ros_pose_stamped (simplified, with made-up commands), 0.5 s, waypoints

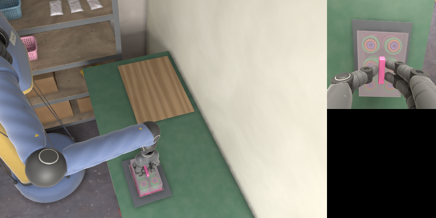R 567 -686 971, -2 0 -100, -100 7 2, 11, tips 0 -17 176, 15 16 179, -15 17 178. Camera 335 -1280 2363, 26 53 -81, 92 -38 5
pose: {position: {x: 0.5673, y: -0.6861, z: 0.9711}, orientation: {x: 0.682, y: -0.731, z: -0.009, w: 0.007}}
gripper: {position: 0.0109}
thumb: {thumb_x: 0.0000, thumb_y: -0.0172, thumb_z: 0.1764}
index: {index_x: 0.0152, index_y: 0.0159, index_z: 0.1787}
middle: {middle_x: -0.0152, middle_y: 0.0165, middle_z: 0.1782}

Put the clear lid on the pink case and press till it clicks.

pose: {position: {x: 0.5667, y: -0.6858, z: 0.9782}, orientation: {x: 0.682, y: -0.731, z: -0.008, w: 0.007}}
gripper: {position: 0.0443}
thumb: {thumb_x: 0.0000, thumb_y: -0.0351, thumb_z: 0.1762}
index: {index_x: 0.0152, index_y: 0.0331, index_z: 0.1782}
middle: {middle_x: -0.0152, middle_y: 0.0326, middle_z: 0.1776}
